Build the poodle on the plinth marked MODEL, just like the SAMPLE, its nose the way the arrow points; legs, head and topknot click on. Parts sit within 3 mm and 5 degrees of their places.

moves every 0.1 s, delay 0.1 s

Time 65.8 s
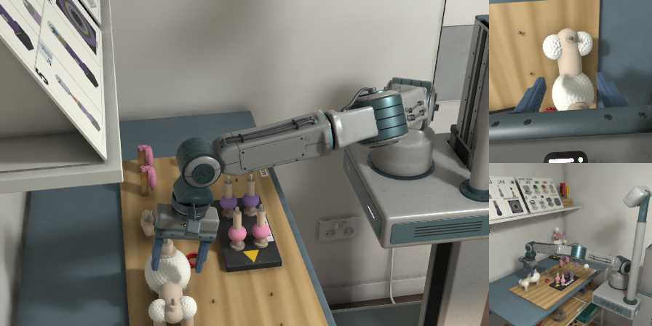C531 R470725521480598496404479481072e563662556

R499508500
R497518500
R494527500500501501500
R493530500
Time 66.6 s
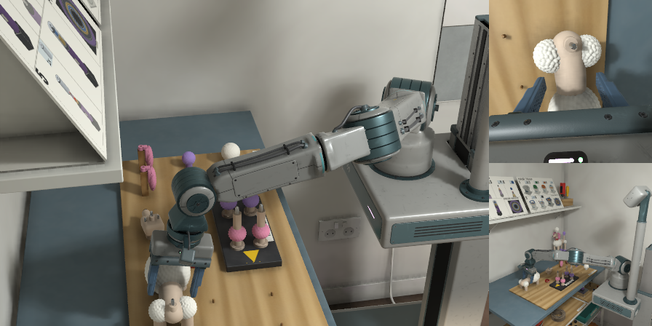C531 R466742521479598496404479481072e559672554

R499508500
hold
hold
hold
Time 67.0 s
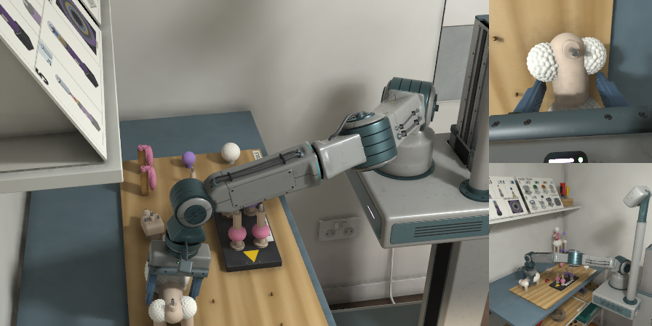C531 R466745520479598496404479481072e559673554

R500499500500500500460
R500499500500500500460
R500500500500500500460
R500500501500500500490
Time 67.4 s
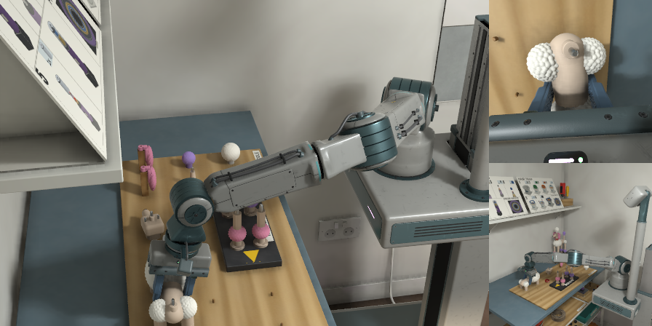C531 R466745520479598496404479481045e559673554

R500492501500500500490
R500479501500500500490
R502464505502492500500
R507454513505479498500
R512456523507469497500
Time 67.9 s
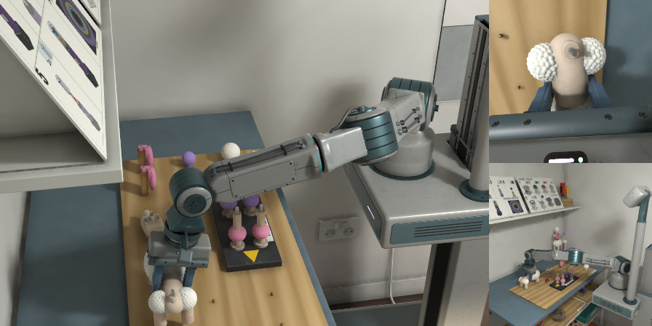C531 R466736522480598496406479473045e560666556

R516466532507464496500
R518476536507462496500
R518481535507461496500e509466515
R517483534507460496500e507467517
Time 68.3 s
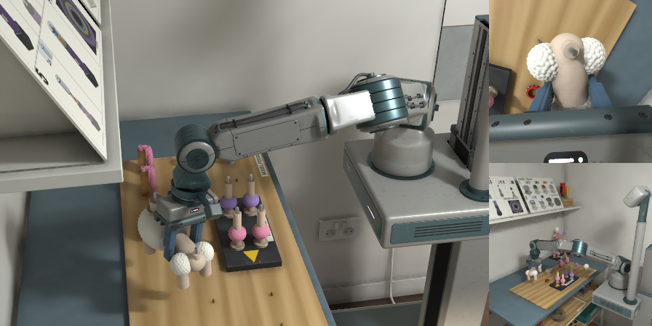C531 R473721537488599496437490423045e565650561

R516483532506460496500
R516483531505461496500
R515484531504461495500
R515484530503460495500
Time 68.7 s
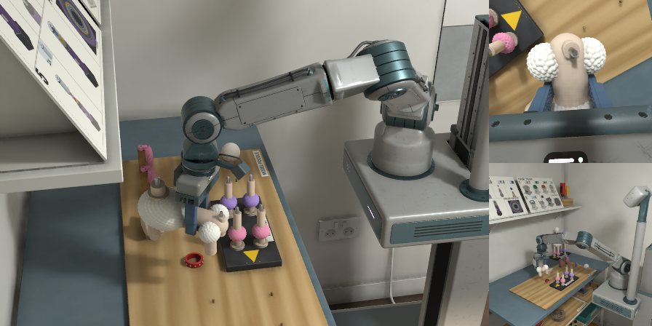C531 R480715550497600499490498400045e566638569

R514484529502460495500
R515484529501460495500
R515484529500461495500e502475527
R515484530499461495500e502475529
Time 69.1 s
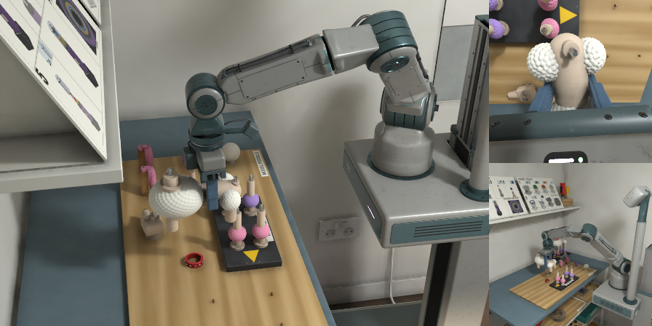C531 R485709561504600500541499409045e567628579

R515483531499460495500
R516483531498460495500e506482521
R516483532497461495500e507483521
R517483534496461494500e507482524
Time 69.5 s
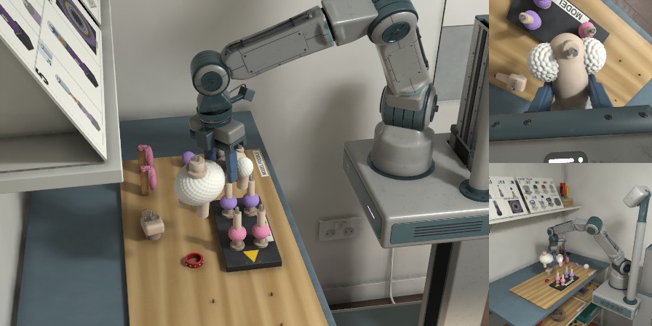C531 R492703574511599502584492446045e569619589

R519484538496461494500e508483524
R518495536495463494500
R515514529495467495500
R509525519496475496500e496502500
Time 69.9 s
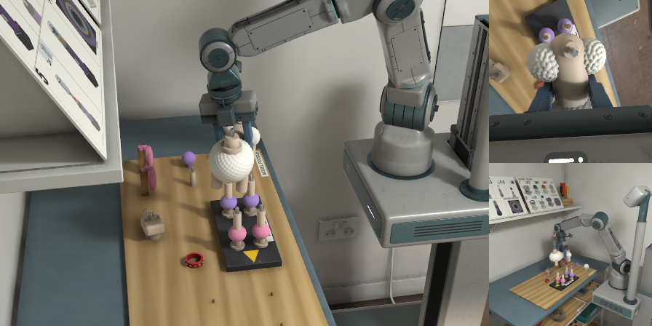C531 R499699589518598504598482499045e571614598

R504525509497485497500e494507490
R502517502499493499500
R500508500
hold
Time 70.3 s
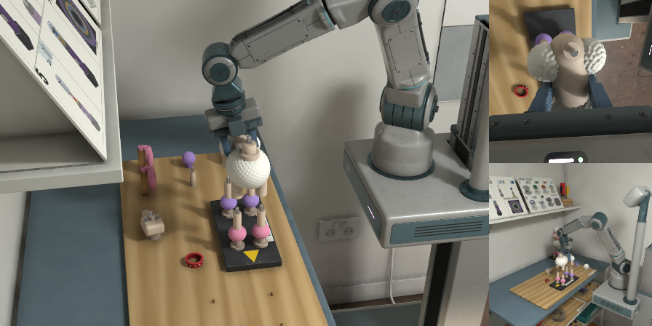C531 R501709592521598505596479519045e569616595

hold
R500498500499500500500
hold
hold
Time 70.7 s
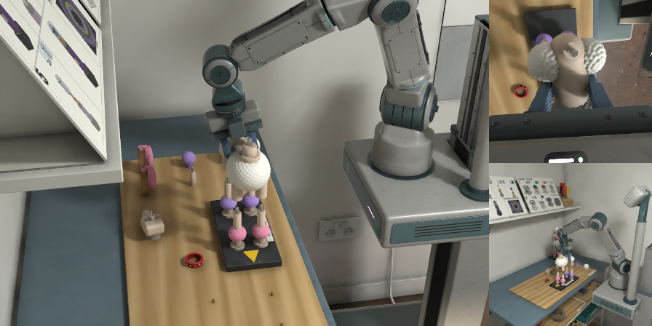C531 R501709592521598505596479519045e569616595

R500509500499500499500
R500517500
R500517500500500499500
R500511500
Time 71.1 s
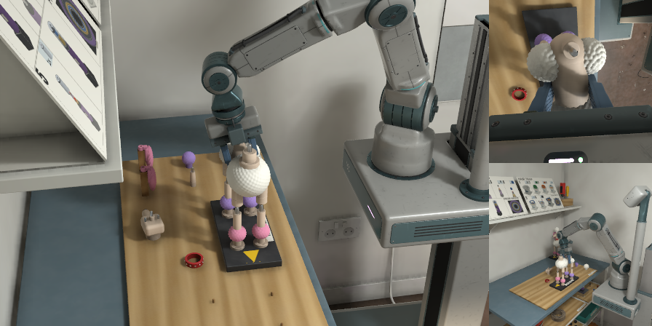C531 R501715592522598505596478519045e567618593

R501509501
R500508501
R500506500
R500505500e499505494
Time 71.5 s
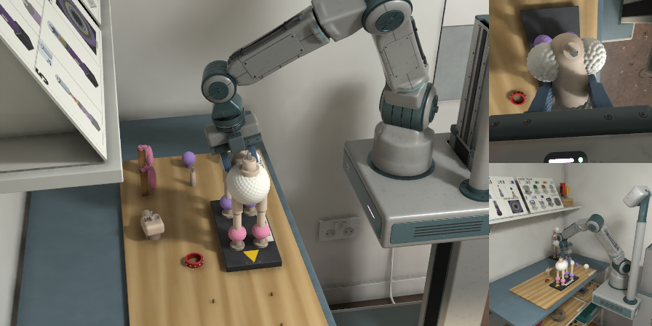C531 R501718593522597504596478519045e566619592

hold
hold
hold
R500501500500500500527
R500500500
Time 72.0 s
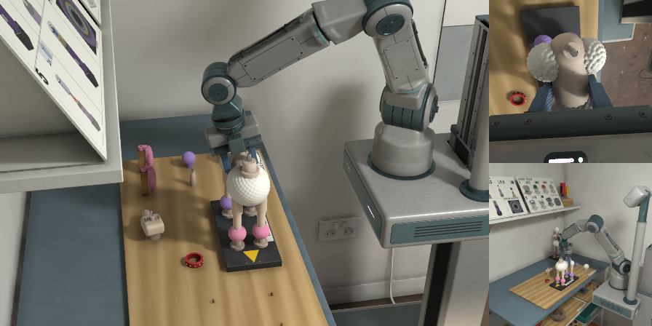C531 R501719592522598505596478519054e566620590

hold
R501499500499500500500
hold
hold
